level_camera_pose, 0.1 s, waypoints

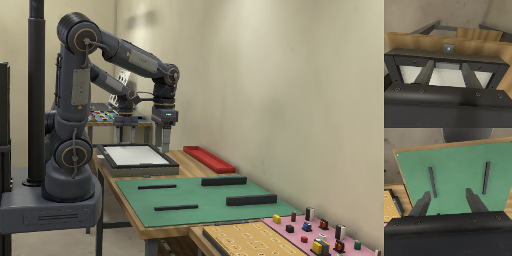R -79 278 1382, 0 100 0, -34 0 94, 72. L -297 410 2113, 3 99 -9, 94 0 34, 58. Base. Camera 465, 1 15 99, 100 -6 0
R480570595500600500466500594072 L426603778503599491594500534058 B500500500

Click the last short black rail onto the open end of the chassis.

R480570595502600500466500594072 L426600778503599490594500535059 B500499500
